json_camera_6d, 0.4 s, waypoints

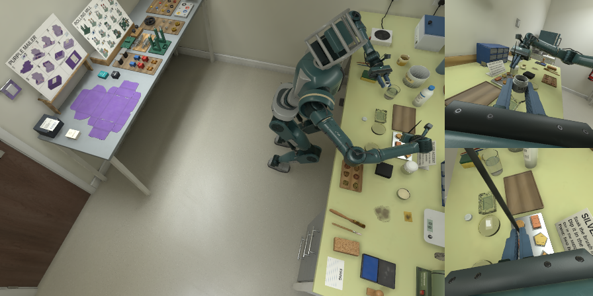R 986 -64 1394, 29 -25 92, 94 26 -23, 5. L 923 -356 1475, 12 90 -42, -99 14 2, 24. Base. Camera 2184, -8 -47 -88
{"right": {"position": [0.986, -0.064, 1.394], "rotation": [0.180, -0.935, -0.307, 0.940, 0.255, -0.226], "gripper": 0.005}, "left": {"position": [0.923, -0.356, 1.475], "rotation": [-0.076, -0.415, -0.907, -0.990, 0.139, 0.019], "gripper": 0.024}, "base": [0.000, 0.000, 0.000]}

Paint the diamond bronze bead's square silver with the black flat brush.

{"right": {"position": [0.959, -0.149, 1.441], "rotation": [0.168, -0.935, -0.312, 0.943, 0.245, -0.226], "gripper": 0.000}, "left": {"position": [0.923, -0.356, 1.475], "rotation": [-0.075, -0.414, -0.907, -0.990, 0.140, 0.019], "gripper": 0.000}, "base": [0.000, 0.000, 0.000]}
